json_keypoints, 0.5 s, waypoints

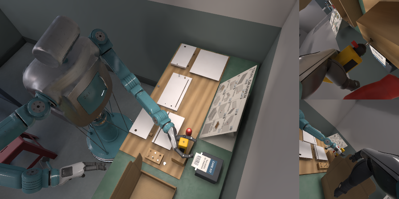R 416 -356 308, 32 28 -91, 68 59 42, 96, tips 15 -12 123, 21 106 124, 4 106 125. L 751 -46 183, 99 15 -7, -16 98 -7, 64, tips 14 -8 124, 23 -88 125, 4 -85 124. Base. Camera 800 -371 1172, -32 42 -85, 89 45 -11
{"right": {"points": [377.4, -389.4, 416.7, 376.3, -390.7, 283.5, 455.8, -322.0, 332.7], "thumb": [15.1, -12.1, 123.1], "index": [21.2, 105.7, 124.2], "middle": [4.1, 106.4, 125.3]}, "left": {"points": [632.4, -64.4, 191.6, 743.9, -4.5, 179.9, 757.3, -87.2, 185.7], "thumb": [14.5, -7.6, 124.0], "index": [22.8, -87.9, 125.3], "middle": [3.9, -85.3, 123.8]}, "base": [0.0, 0.0, 0.000]}

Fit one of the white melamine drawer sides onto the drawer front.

{"right": {"points": [377.3, -389.4, 416.8, 376.3, -390.7, 283.5, 455.7, -322.0, 332.8], "thumb": [15.0, -12.0, 123.1], "index": [21.2, 105.6, 124.3], "middle": [4.0, 106.3, 125.3]}, "left": {"points": [606.0, -63.3, 193.9, 719.9, -7.5, 182.0, 729.9, -92.3, 187.9], "thumb": [15.4, -6.3, 124.1], "index": [21.7, -87.2, 125.1], "middle": [3.7, -86.4, 124.7]}, "base": [-0.1, 0.1, 0.000]}
